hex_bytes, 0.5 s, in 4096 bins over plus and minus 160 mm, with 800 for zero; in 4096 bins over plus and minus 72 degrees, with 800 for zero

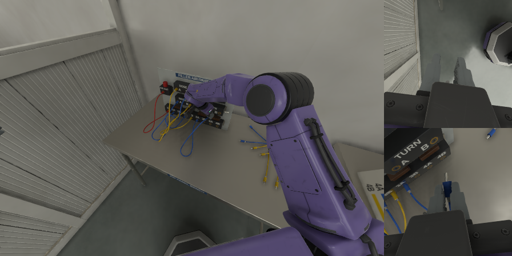R 100 464 548, 41 84 34, 64 0 -77, 13. L -648 309 286, 15 96 23, 83 0 -56, 25. Base. Head -11 46. Camera 692, 0 72 70, 100 0 0

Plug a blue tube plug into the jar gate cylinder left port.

A0D5455DA9117F464FFFF800800800800800800BC7800800800800800
